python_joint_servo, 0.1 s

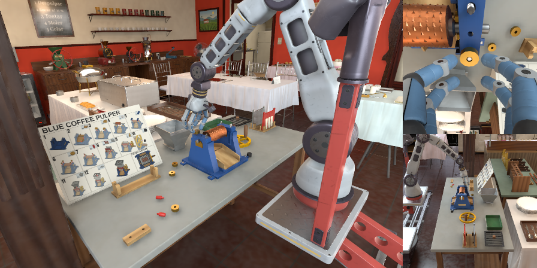R joints -6 17 116 -2 32 -85, 824 53 189, 26 1 -97, -5 100 0, 32, tips 18 -24 147, 18 24 147, -18 24 146, -18 -24 146. Torso joints 369. Base. Camera 107 699 550, 67 -64 -38, -70 -71 -3
arm.servo_j([-0.109, 0.304, 2.025, -0.034, 0.552, -1.485])
arm.gripper.move(0.032)
arm.move_thumb(0.018, -0.024, 0.147)
arm.move_index(0.018, 0.024, 0.147)
arm.move_middle(-0.018, 0.024, 0.146)
arm.move_ring(-0.018, -0.024, 0.146)
torso.move(0.369)
base.move(0.000, 0.000, 0.000)

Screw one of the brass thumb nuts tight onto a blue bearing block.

arm.servo_j([-0.067, 0.312, 2.019, 0.171, 0.572, -2.078])
